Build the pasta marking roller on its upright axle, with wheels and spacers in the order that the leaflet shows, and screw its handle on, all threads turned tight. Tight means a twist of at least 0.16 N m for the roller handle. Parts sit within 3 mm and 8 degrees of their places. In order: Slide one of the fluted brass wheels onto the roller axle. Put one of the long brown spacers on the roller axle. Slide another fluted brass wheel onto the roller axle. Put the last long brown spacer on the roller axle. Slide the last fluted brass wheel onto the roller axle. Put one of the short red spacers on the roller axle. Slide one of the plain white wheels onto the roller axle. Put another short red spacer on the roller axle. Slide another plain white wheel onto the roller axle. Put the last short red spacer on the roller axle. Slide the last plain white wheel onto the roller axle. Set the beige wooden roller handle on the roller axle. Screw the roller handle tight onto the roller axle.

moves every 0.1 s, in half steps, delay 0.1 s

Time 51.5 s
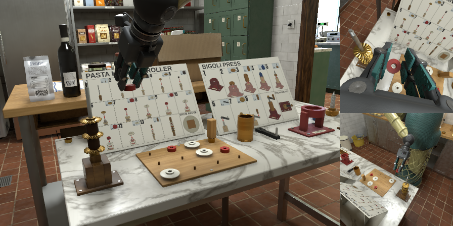C515 R469520426463571560585500553028e597423407

R424438488
R426464487
R433490488
R444510491
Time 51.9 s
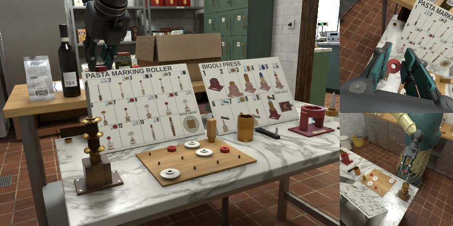C515 R453510423463571560585500553028e586420401

R459518494
R478514496
hold
hold
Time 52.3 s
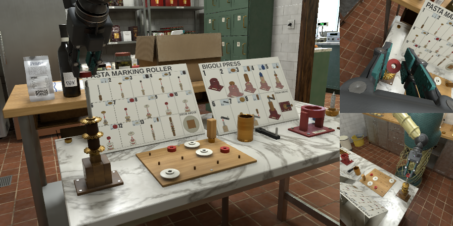C515 R445513422463571560585500553028e577424400

hold
R500510500
R498518499
R498524499
